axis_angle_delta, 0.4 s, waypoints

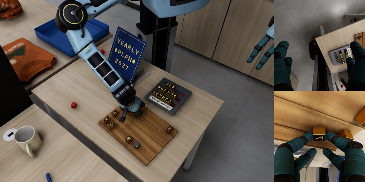R 268 -348 39, -27 33 -91, -77 -64 0, 19, tips 19 -17 131, 19 18 132, -19 14 131, -19 -14 131. L 511 38 361, 0 0 -100, 0 -100 0, 112, tips 19 66 131, 19 -66 131, -19 -66 131, -19 66 131. Base. Camera 811 -626 836, -59 32 -75, 47 88 0

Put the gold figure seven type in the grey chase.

right position: 0.0 0.0 0.8; gripper: 0.1; thumb: 0.0 1.6 -0.6; index: 0.0 -2.4 -1.1; middle: 0.0 -2.0 -0.9; ring: 0.0 2.1 -0.9
left position: 0.0 0.0 0.0
base: 0.0 0.0 0.0
